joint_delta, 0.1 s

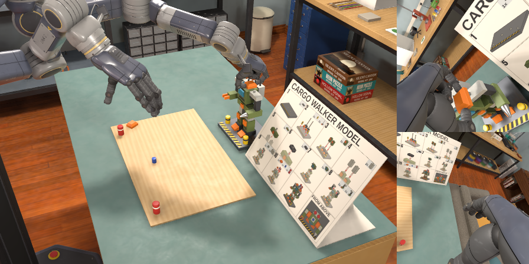R joints -66 83 51 102 -71 -97 -26, 483 -61 411, 0 0 -100, 100 0 0, 96, tips 15 -12 123, 21 106 124, 4 106 125, -13 107 122, -28 104 102. L joints 30 89 -100 42 58 -70 54, 686 397 225, -16 20 -97, -80 -60 0, 18, tips 17 -24 107, 17 -69 108, 7 -45 63, -10 -43 56, -22 -41 51. Torso joints 698. Base. Camera 827 -809 914, -20 78 -59, 97 25 -1

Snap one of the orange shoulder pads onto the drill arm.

L481486507431497528464484t500495498i501508497m500500499r500500500l500500500 B500500500
